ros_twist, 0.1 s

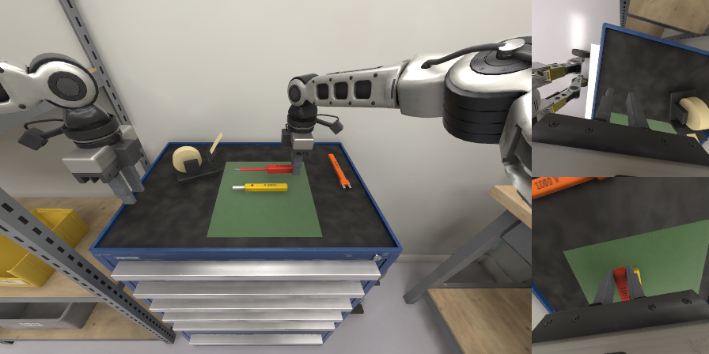R 571 -84 63, 0 0 -100, -100 -2 0, 21. L 410 270 122, 0 0 -100, 100 0 0, 24. Base. Head 0 40. Camera 125 0 402, 77 0 -64, 0 -100 0

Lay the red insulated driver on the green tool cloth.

right_twist: {linear: {x: -0.001, y: 0.006, z: -0.089}, angular: {x: -0.05, y: 0.00, z: -0.06}}
right_gripper: {position: 0.011}
left_twist: {linear: {x: 0.000, y: 0.000, z: 0.000}, angular: {x: 0.00, y: 0.00, z: 0.00}}
left_gripper: {position: 0.024}
cmd_vel: {linear: {x: 0.000, y: 0.000}, angular: {z: 0.00}}
head: {pan: 0.00, tilt: 0.00}
